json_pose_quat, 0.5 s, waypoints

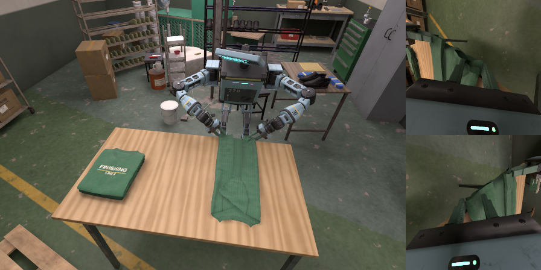R 527 -121 13, 1 71 -70, 4 70 71, 38. L 531 101 11, -2 -70 -71, 0 71 -70, 38. Base. Camera 1749 -118 1045, -75 -9 -65, -13 99 1
{"right": {"position": [0.527, -0.121, 0.013], "rotation": [0.002, -0.020, -0.923, -0.385], "gripper": 0.038}, "left": {"position": [0.531, 0.101, 0.011], "rotation": [0.009, -0.004, -0.924, 0.381], "gripper": 0.038}, "base": [0.000, 0.000, 0.000]}

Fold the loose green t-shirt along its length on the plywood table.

{"right": {"rotation": [0.001, -0.021, -0.923, -0.385], "gripper": 0.020}, "left": {"gripper": 0.020}}
